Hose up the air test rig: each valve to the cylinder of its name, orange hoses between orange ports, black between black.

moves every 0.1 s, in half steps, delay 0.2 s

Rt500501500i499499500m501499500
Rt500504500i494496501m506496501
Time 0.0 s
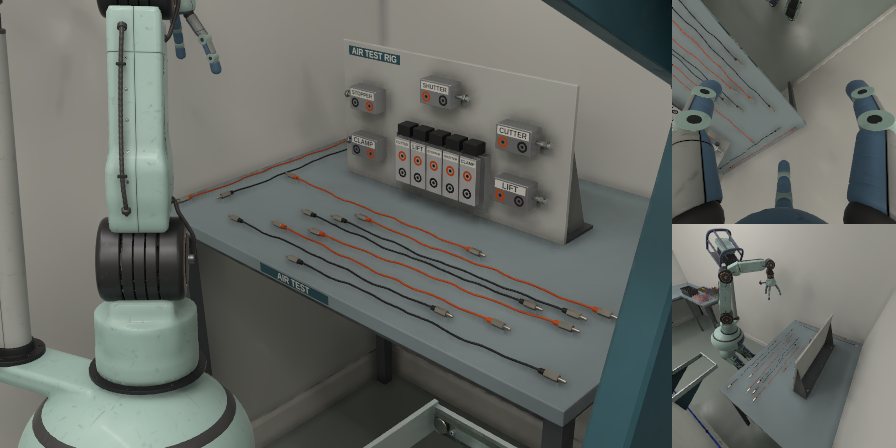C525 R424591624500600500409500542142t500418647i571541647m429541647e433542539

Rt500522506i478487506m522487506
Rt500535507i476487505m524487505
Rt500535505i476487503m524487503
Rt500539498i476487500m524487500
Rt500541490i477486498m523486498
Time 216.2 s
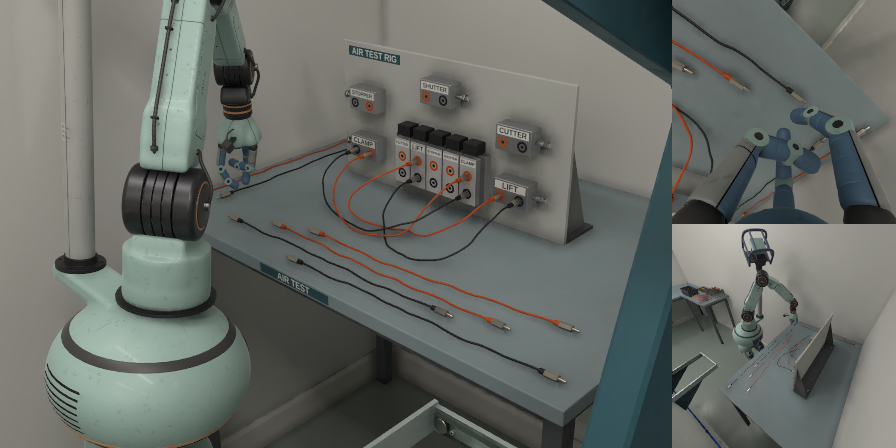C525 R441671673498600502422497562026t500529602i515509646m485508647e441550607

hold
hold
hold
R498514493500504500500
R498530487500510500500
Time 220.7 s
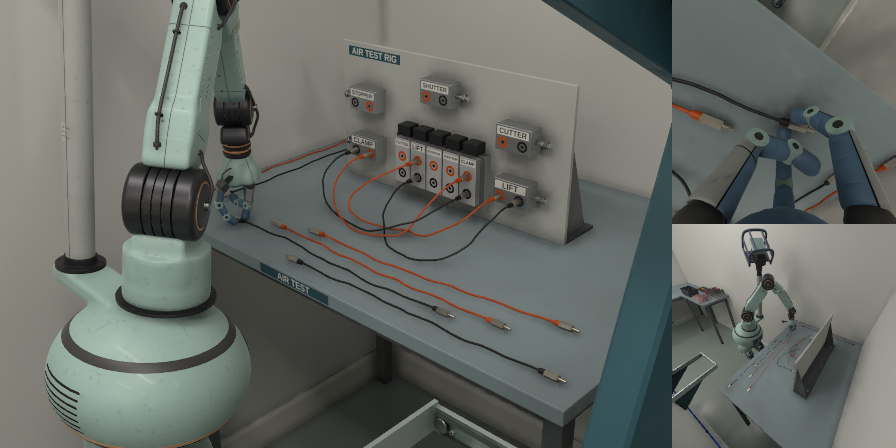C525 R440689670497600502427496569026t500528600i515509646m485508646e443557617

hold
hold
hold
Ri494496500m506497500
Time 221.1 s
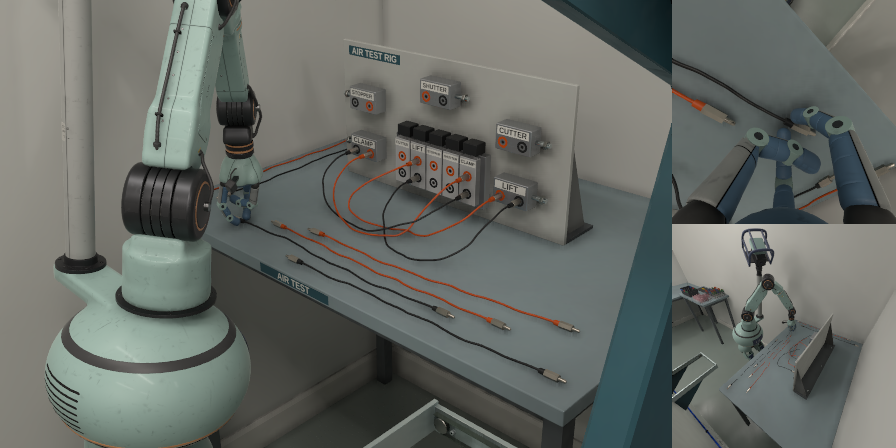C525 R441689669497600502420496560026t500528602i515509646m485508646e443557617

Ri488493494m512494494
Ri488493493m512493493
Ri488493493m512493493
Ri488495492m512495492
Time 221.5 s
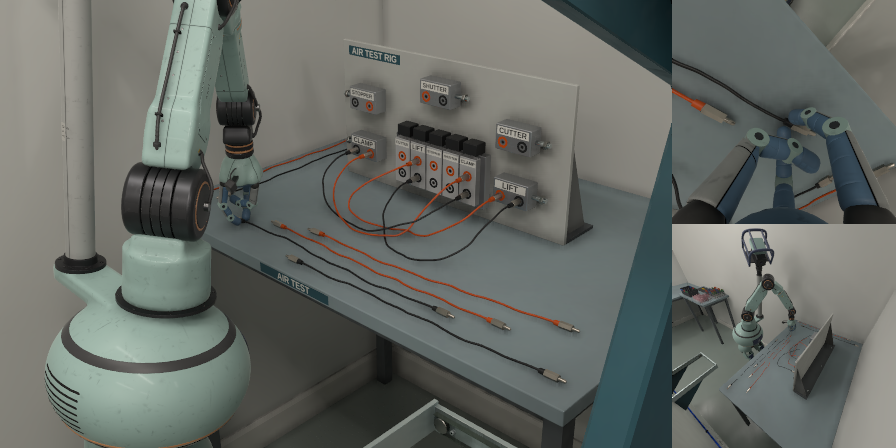C525 R441689669497600502420496560017t500528602i509505645m490505645e443557617

Ri487497492m513497492
Rt500500498m513498493
Rt500499497i487499493
hold
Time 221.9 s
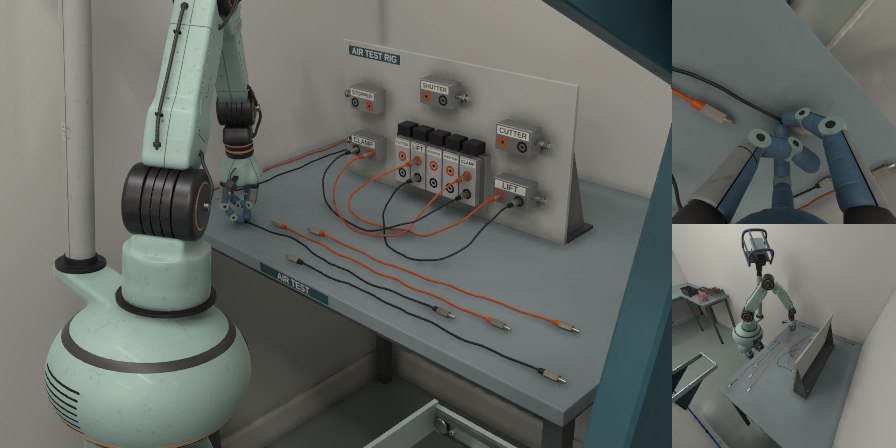C525 R441689669497600502420496560015t500528602i509501643m491501643e443557617

hold
hold
hold
R499502501494500492500
R496502502488500486500
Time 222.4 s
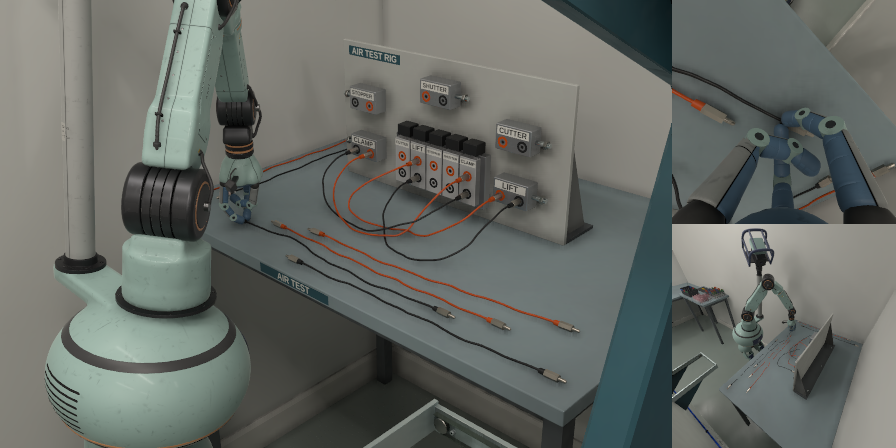C525 R441689669497600502420496560014t500527599i509501643m491501643e443557617

R496502504487500482500
R497504503487500482500
R499502501491500489500
R500498500
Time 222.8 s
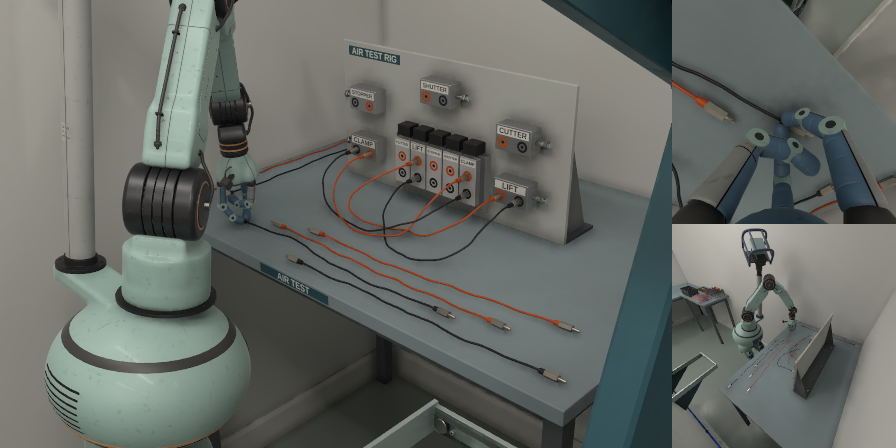C525 R441690670508599494420510560014t500527600i509501643m491501643e439559621

R500490500
R500478500
R500470500
R500466500
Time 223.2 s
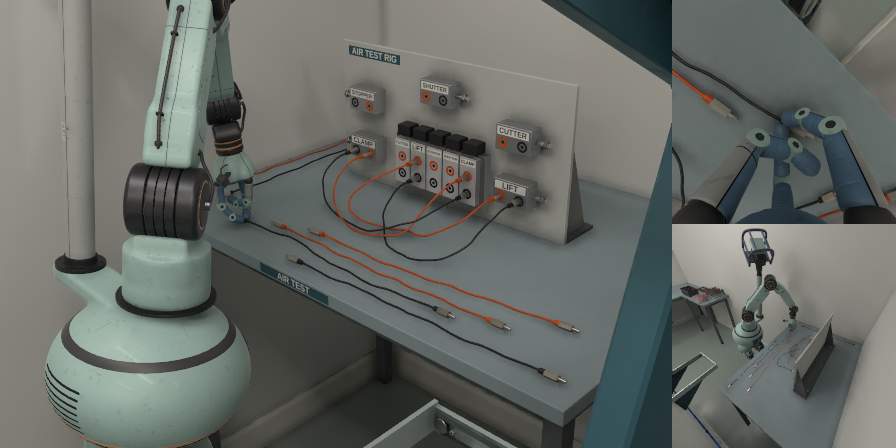C525 R441688670511599491421514559014t500527599i509501643m491501643e439558620

R500462500
R500462500
R500478500
R500492500
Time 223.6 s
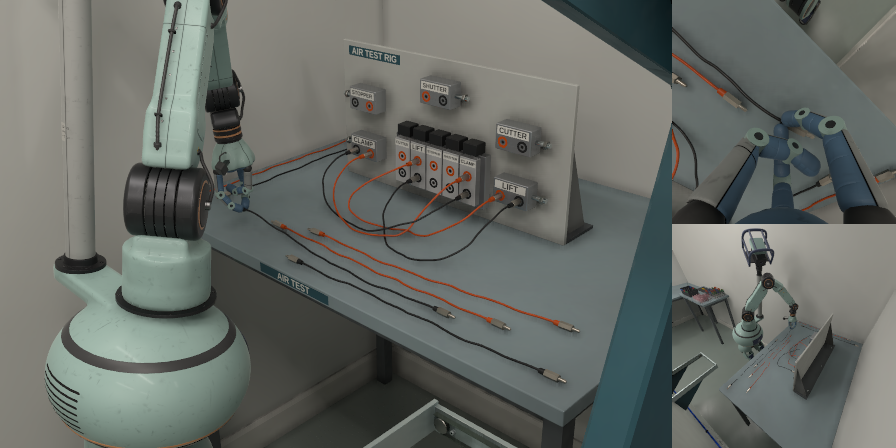C525 R441680670511599492421514559014t500527599i509501643m491501643e438555615

hold
hold
R508478500503510500500
R517454500504520501500
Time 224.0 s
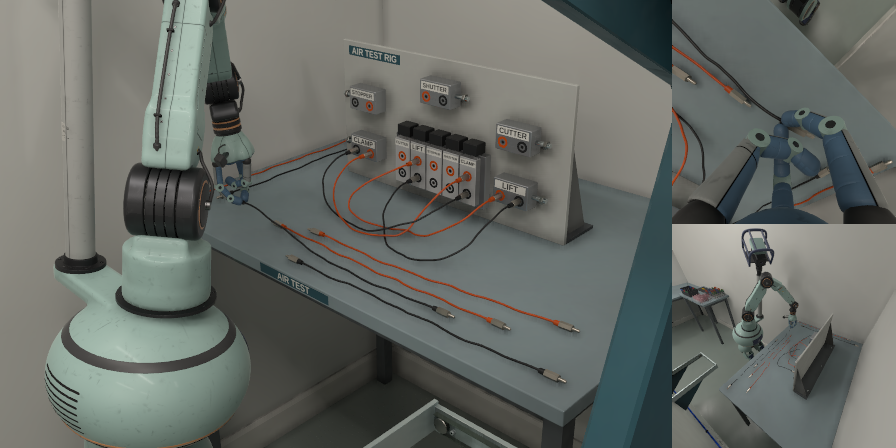C525 R441678670511599491421514559014t500527599i509501643m491501643e438554615

R528444499506528500500
R540448499506534500500
R545456502506536500500
R547462503504536498500
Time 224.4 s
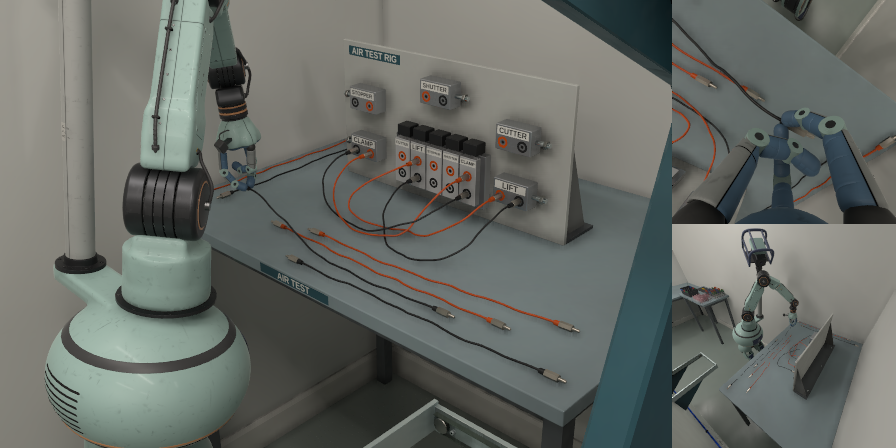C525 R447668670509599494434511574014t500527599i509501643m491501643e440550607

R547470503506536497500
R547474503506536497500
R547478503506534497500
R545482505506534497500
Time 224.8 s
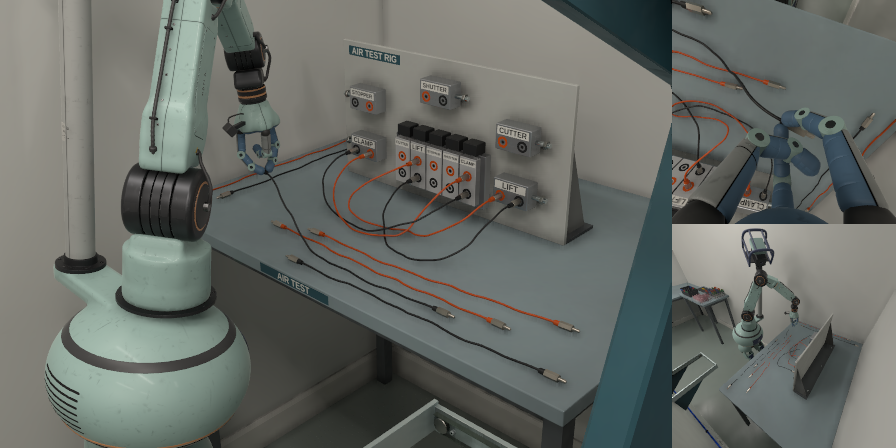C525 R457660670509599495457508590014t500527600i509501643m491501643e443548603

R545486505506536497500
R547488506504536496500
R547490506504534496500
R545494507506534494500
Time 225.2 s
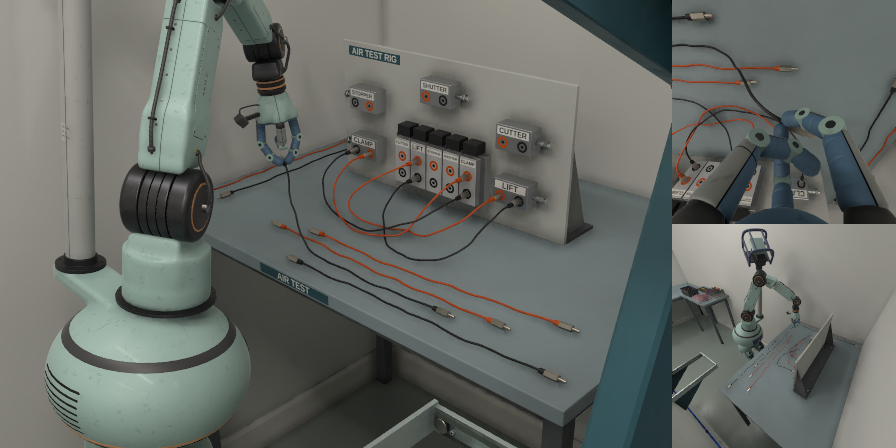C525 R467657672510599497483505599014t500527599i509501643m491501643e445549602

R545496507506534494500
R545498507504534496500
R547500509503536494500
R547504512504536493500
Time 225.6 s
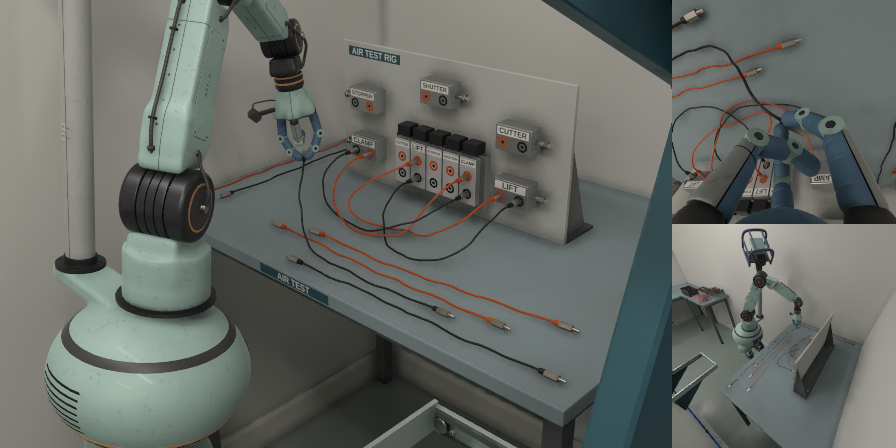C525 R478656673512599497510502599014t500527600i509501643m491501643e448550604

R548508513504536493500
R548510513503534494500
R548512513503534494500
R551516516503536494500
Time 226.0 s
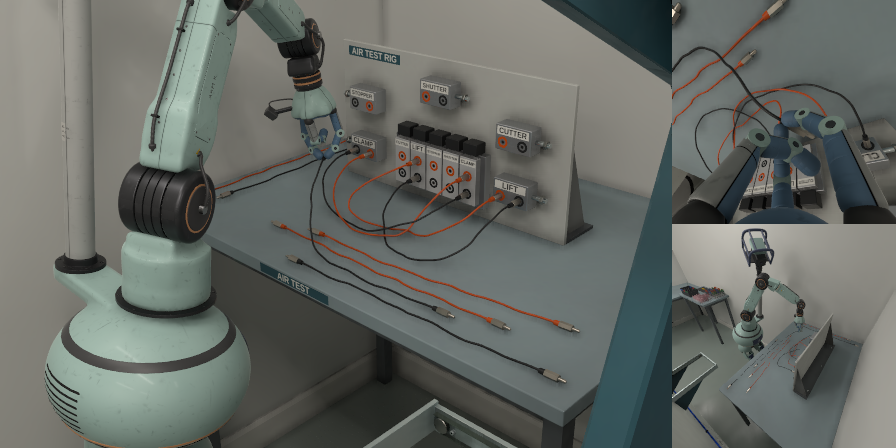C525 R490658677516599495540498592014t500527599i509501643m491501643e452553608

R553522517501534493500
R554528519501534493500
R556534523501534493500
R556540526501532493500
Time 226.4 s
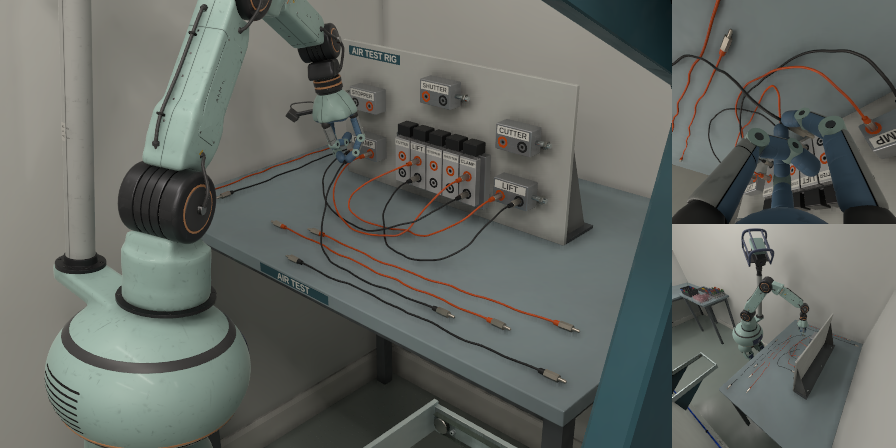C525 R500662680518598492560495580014t500527599i509501643m491501643e457560615

R554544524500520494500
R549544522
R537538519
R529532516
